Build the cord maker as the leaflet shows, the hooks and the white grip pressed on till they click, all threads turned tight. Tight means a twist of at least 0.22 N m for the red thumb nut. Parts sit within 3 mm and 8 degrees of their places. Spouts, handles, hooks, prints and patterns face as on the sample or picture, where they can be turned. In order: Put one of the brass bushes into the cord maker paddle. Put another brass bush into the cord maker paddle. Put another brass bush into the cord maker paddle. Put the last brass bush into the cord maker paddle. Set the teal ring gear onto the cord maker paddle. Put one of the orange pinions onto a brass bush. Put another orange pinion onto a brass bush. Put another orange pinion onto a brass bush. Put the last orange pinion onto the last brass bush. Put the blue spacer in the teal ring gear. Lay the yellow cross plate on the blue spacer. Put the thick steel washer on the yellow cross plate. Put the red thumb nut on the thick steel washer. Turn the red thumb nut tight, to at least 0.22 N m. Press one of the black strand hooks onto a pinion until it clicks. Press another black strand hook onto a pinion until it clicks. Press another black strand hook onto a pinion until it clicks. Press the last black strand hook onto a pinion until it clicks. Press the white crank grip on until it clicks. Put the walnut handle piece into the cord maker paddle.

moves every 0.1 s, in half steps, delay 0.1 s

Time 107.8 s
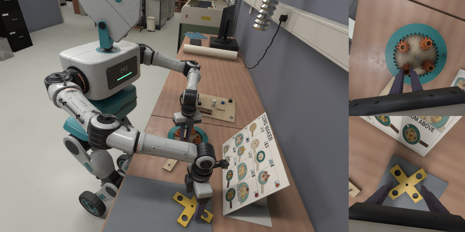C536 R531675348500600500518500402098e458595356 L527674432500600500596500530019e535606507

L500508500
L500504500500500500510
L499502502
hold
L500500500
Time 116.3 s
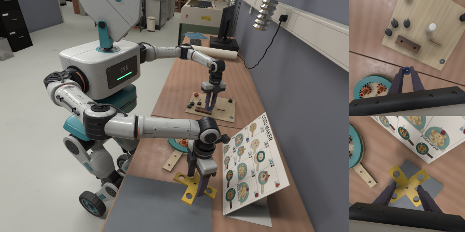C536 R532657357500600501530500405074e457586355 L567660491501600500596499529024e527597555

L437494409
L437494409
L437494409e522498431
L436494411e520494431
Re499494502 L436496411
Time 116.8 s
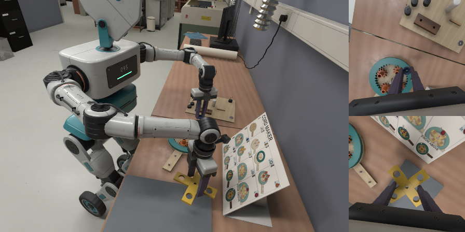C536 R532657357500600500530500405074e457586355 L548658464501600500596499529024e533598539

L439502416
L445506424
L462528447
L481544470
L492542490
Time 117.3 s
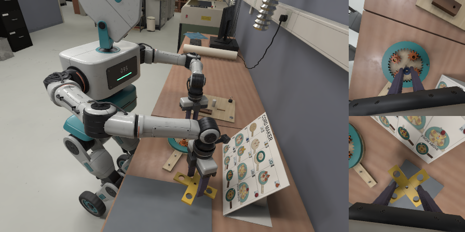C536 R532657357500600501530501405074e457585355 L534662445500600501596499529024e536600520

L497528497
L502514501
L502508501
hold
hold
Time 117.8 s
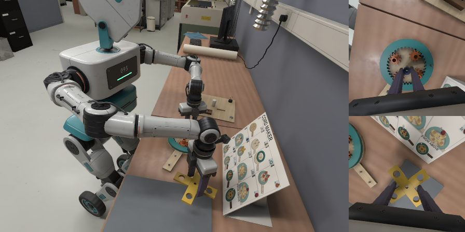C536 R532657357500600501530501405074e457585355 L534668444500600500596500529024e536603519

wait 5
L499502502
L499504502
L498506501
L498506501
L500508500
L502508501
